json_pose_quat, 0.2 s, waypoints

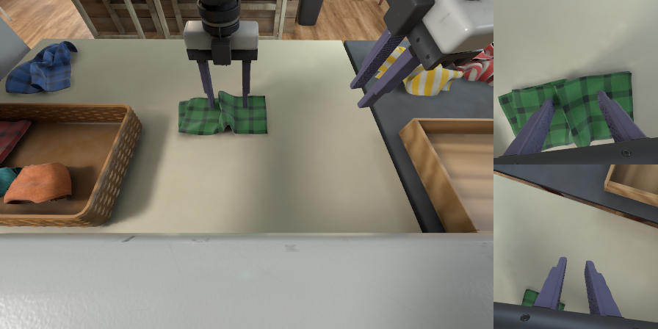R 425 -209 906, 21 0 -98, -96 -17 -21, 30. L 514 45 803, 0 0 -100, 0 -100 0, 70. Base. Head 0 60. Camera 137 0 1144, 50 0 -87, 0 -100 0
{"right": {"position": [0.425, -0.209, 0.906], "rotation": [0.069, -0.760, 0.641, -0.080], "gripper": 0.030}, "left": {"position": [0.514, 0.045, 0.803], "rotation": [0.002, -1.000, -0.001, 0.002], "gripper": 0.070}, "base": [0.000, 0.000, 0.000], "head": [0.000, 1.046]}

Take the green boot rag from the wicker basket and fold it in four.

{"left": {"position": [0.524, 0.042, 0.801], "rotation": [0.002, -1.000, 0.000, 0.002], "gripper": 0.060}}
